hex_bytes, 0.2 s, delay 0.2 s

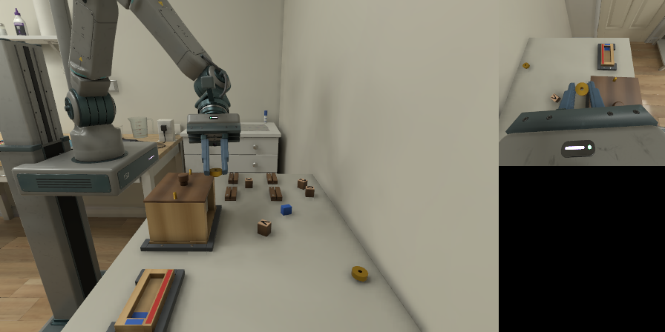R -66 163 461, 10 70 -70, -99 0 -14, 25. Base. Camera 316, 0 32 95, 100 -1 0

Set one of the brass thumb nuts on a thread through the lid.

7B09118307F080081CFF3800800800
